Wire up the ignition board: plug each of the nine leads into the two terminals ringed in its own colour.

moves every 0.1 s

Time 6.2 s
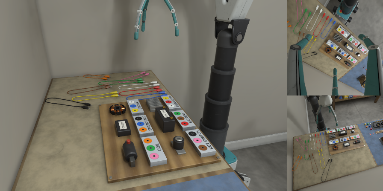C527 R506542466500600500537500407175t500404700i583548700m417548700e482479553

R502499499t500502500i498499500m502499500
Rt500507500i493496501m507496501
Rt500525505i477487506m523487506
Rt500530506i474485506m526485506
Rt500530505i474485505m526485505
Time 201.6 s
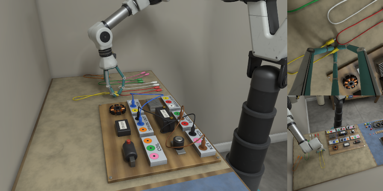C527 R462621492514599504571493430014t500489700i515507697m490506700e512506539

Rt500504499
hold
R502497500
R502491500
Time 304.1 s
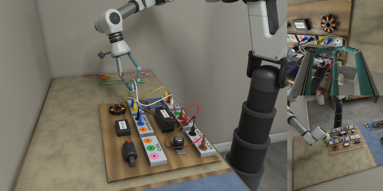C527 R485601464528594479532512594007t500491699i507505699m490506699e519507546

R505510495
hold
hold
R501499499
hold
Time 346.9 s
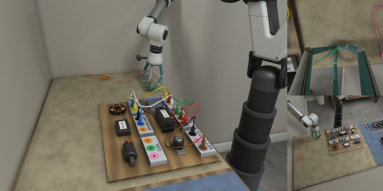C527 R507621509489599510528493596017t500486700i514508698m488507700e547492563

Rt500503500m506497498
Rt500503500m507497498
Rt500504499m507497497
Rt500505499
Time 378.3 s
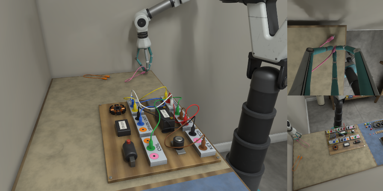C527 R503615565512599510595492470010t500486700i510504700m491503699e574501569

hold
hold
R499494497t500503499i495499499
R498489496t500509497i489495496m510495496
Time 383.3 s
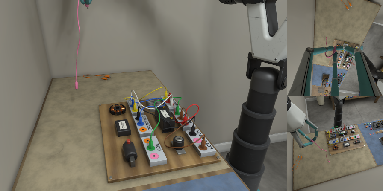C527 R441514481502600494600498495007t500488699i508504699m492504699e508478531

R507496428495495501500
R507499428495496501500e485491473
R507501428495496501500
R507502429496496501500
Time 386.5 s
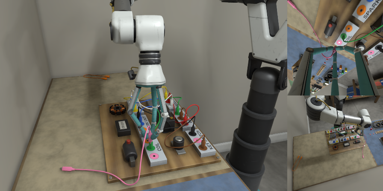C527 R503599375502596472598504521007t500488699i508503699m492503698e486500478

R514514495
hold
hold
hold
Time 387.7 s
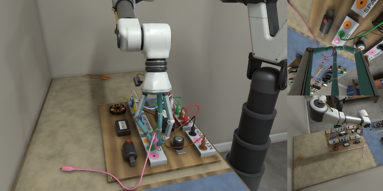C527 R507603374502596471598504521007t500488699i508503699m492503698e486502475

hold
hold
R500506502500502501500
R499513504500503502500
R499516505
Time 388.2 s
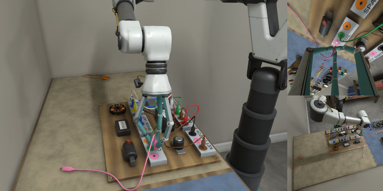C527 R506604375501596471598505520007t500488699i508503699m492503698e486503476

R499515504
R500512502e500504502
R500510500
R501508499
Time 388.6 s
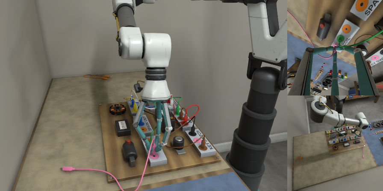C527 R506610376500596471598506519007t500488699i508503699m492503698e486505475

R502507499
R502505500
Rt499511497i482490492m519491492
Rt499513496i479489490m521489490
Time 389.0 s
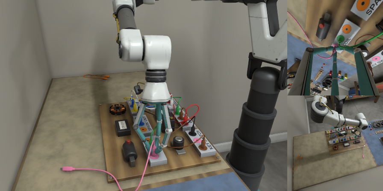C527 R506611375499596471598506519007t500488699i508503699m492503698e486505475

R502502500500500500500t499515495i477488489m524488489
Rt499516494i476487488m524487488
Rt499516494
R502503501
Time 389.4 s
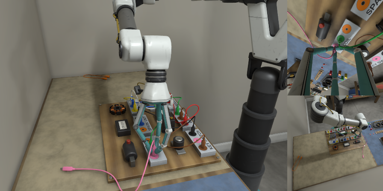C527 R506611375499596471598506519006t500488699i508503698m492503698e486506475

R502506501
R502509501
R501511500
R501510500t500518493i477488490m523489490
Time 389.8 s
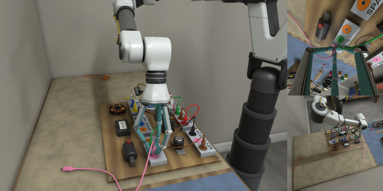C527 R506612375499596471598506519006t500488698i507503698m492502698e486506475

hold
hold
hold
hold
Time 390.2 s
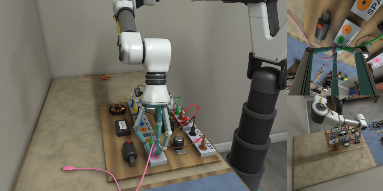C527 R506613375499596471598506519006t500489698i507504698m492503698e486507475

hold
R502501500
R502497500
hold
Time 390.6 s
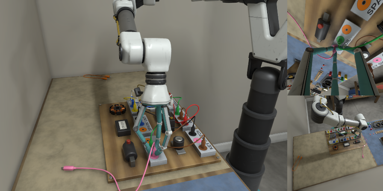C527 R506612375499596471598506519006t500489698i507504698m492503698e486507475

R502497500
Rt500514495i481489491m520490491
Rt500511496i484492493m516492493
Rt500513496i482490492m518491492
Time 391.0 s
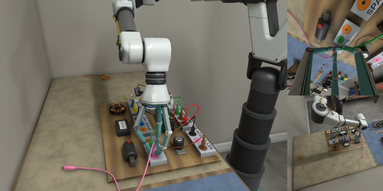C527 R506612375500596471598506519006t500488698i508504699m492504698e486507475

Rt500516495i479489491m521489491
Rt500499499i496498497m504498497
Rt500495499i504503499m496503499
Rt500496498i504503499m496503499
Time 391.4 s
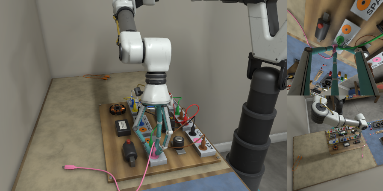C527 R506612375500596471598506519011t500485697i509505698m490505698e486507475

R501498500t500496499i504503499m496503499
Rt500495501i507504501m493504501
Rt500495502i504503501m492505501
Ri502502502m494504502
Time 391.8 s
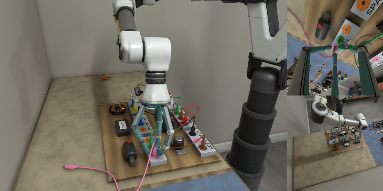C527 R506612375500596471598506519027t500479698i516509698m482510698e486506475

Rt500498501i500500501
Rt500499501m500501501
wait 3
R501489500501500500500
R501477499503500500500
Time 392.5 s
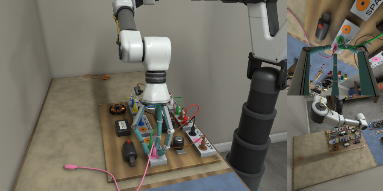C527 R506611376500596472598506519028t500478700i516509699m481511699e486506475

R500462498508498499500
R499452496513494499500e499470480
R492447494518487499500
R485449493520480500500
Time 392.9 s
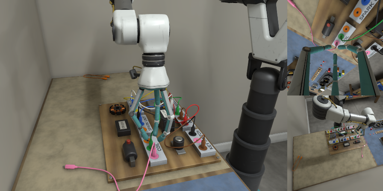C527 R504596376502599486596502528028t500478700i516509699m481511699e486498470

R477456492520474501500
R470465492519471502500
R464475492517468503500
R460484493515466504500
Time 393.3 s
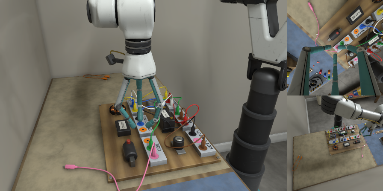C527 R493585374501600508582495557028t500478700i516509699m481511699e487491456

R457492494510464504500
R455496495506462503500
R454498496502460502500
R453499497501459501500
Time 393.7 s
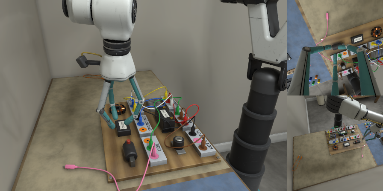C527 R478584373493599513551492586028t500478700i516509699m481511699e489490450

R453500497500459501500
R452503496500459500500
R452509496499459500500e499509501
R453516496499459500500
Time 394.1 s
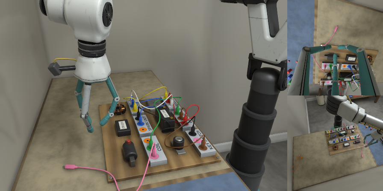C527 R463585372489599510513492599028t500478700i516509699m481511699e489493450

R456526497499460501500
R461536498499461501500
R469543499500466501500
R477545499500472501500
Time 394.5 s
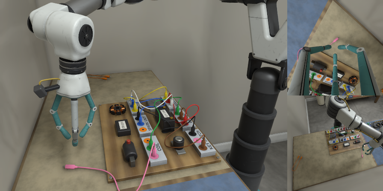C527 R448598371487599503466492594028t500478700i516509699m481511699e489500449

R485541499500481501500
R490535499499489501500
R494527499
R496520499
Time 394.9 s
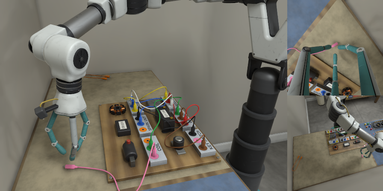C527 R444609371486599501454492589028t500478700i516509699m481511699e489508447

R498511499
hold
hold
R502499500
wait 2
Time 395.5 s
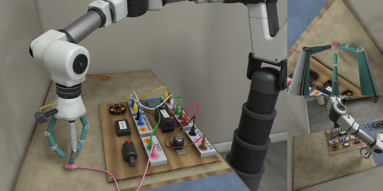C527 R443612370486599501454493589028t500478700i516509699m481511699e490510446

R502508500
R501516500500499500500
R501521499
R501519499
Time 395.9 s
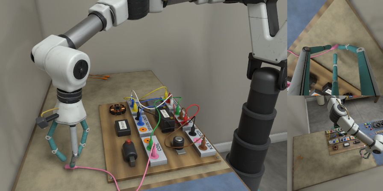C527 R443615370486599501454493588028t500478700i516509699m481511699e491513445

R501513499
R502509500500500501500
R500505500
R499503500
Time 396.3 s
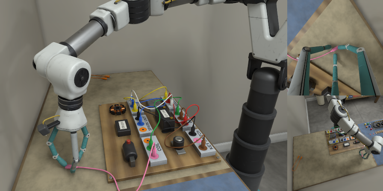C527 R443620370485599501453492588028t500478700i515509699m481511699e491515444

R498503500i500500501
R498503500
Ri500500501
hold
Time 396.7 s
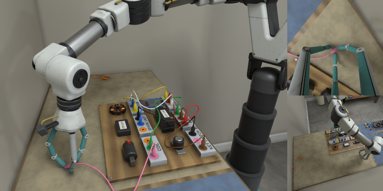C527 R442621370485599501453492588028t500478700i514508699m481511699e492516444

hold
Rt500503501m503498501
hold
Rt500503501m503498501
Rt500505500m505497500
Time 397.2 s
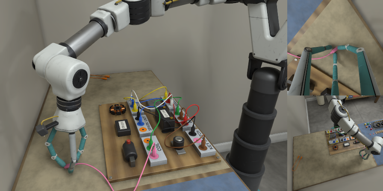C527 R442621370485599500453492588023t500481701i514508699m484510700e492516444

Rt500506499m505497499
Rt500506499m505497499
Rt500504499m504498499
Rm505497499
